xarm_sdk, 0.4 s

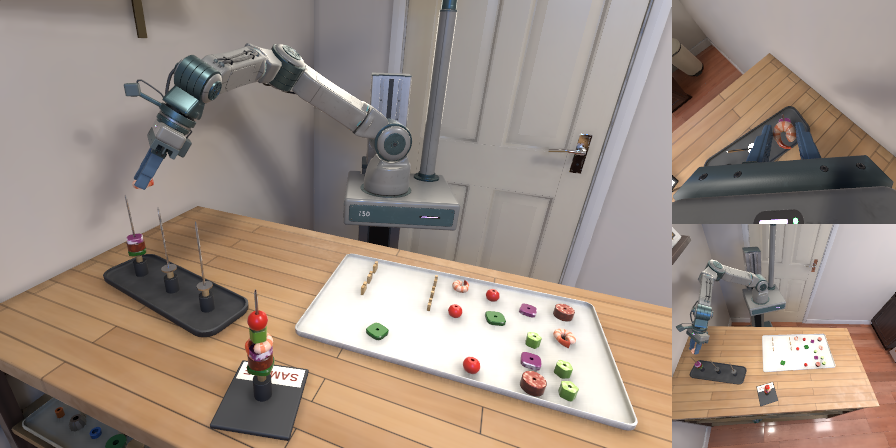R 561 -516 218, 29 -50 -82, -86 -51 0, 33. Camera 1259 -88 471, -90 -5 -42, -7 100 3
arm.set_servo_cartesian([560.7, -515.9, 218.3, 179.9, -35.2, -59.3])
arm.set_gripper_position(255)

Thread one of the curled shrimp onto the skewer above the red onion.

arm.set_servo_cartesian([575.6, -539.9, 217.4, 179.9, -35.3, -59.3])
arm.set_gripper_position(247)
